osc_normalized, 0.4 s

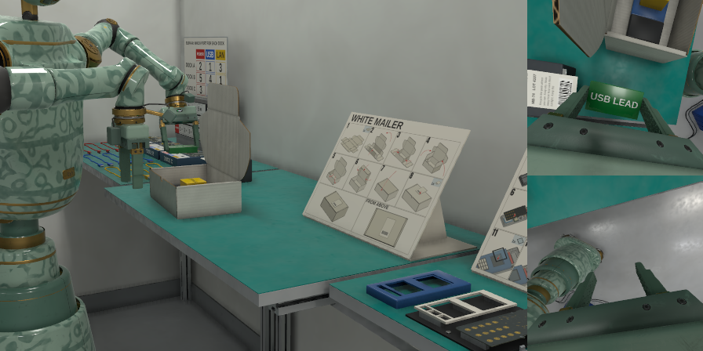R 426 -232 162, -1 0 -100, 66 -75 0, 70. L 298 440 128, 19 -24 -95, -80 -59 -1, 88. Base. Camera 1009 -1533 450, -22 96 -20, 98 22 0

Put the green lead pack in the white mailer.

[0.000, 0.000, 0.000, 0.000, 0.000, 0.000, -0.27, 0.038, -0.479, 0.002, 0.000, 0.000, 0.000, -0.56, 0.000, 0.000, 0.000]
